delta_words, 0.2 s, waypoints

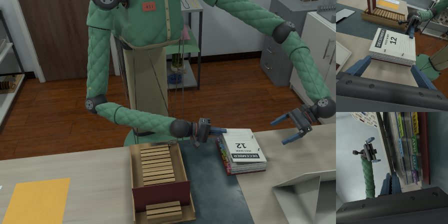R 227 932 1027, 99 16 3, -16 99 -2, 3. L 455 885 964, -84 54 -10, -12 0 99, 110. Base. Camera 1012, -2 62 79, 100 3 0

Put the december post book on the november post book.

R up 1 ccw 1 open 15 L right 0 tipaway 0 B499500500
